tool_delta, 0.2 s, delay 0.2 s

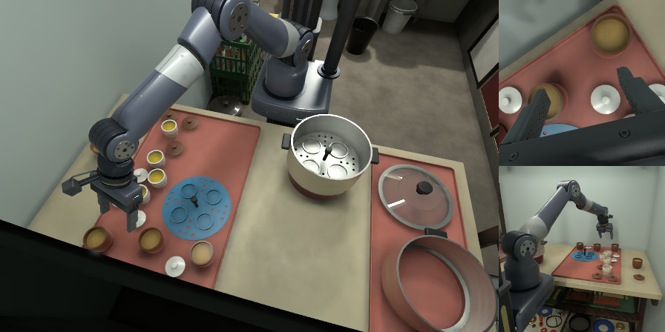R -312 612 220, -24 89 -38, -85 -1 52, 78. Base. Camera 738, 1 86 52, 100 -1 0

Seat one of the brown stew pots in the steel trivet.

R540550557498509506500 B500500500
